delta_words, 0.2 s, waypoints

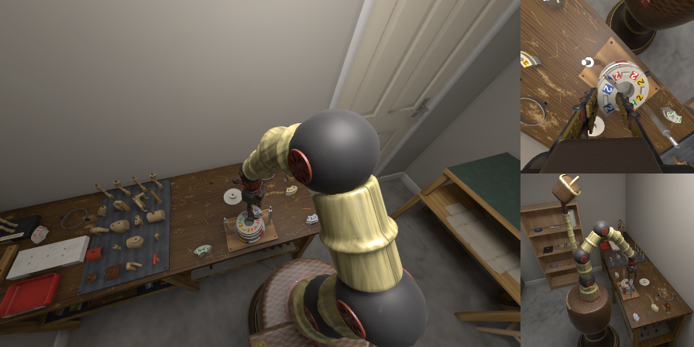R -28 779 399, 1 100 0, -49 1 -87, 38. Base. Head -13 52. Camera 1766, 0 79 61, 100 0 0

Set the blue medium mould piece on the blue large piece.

R left 1 down 10 near 2 cw 1 close 12 B500500500
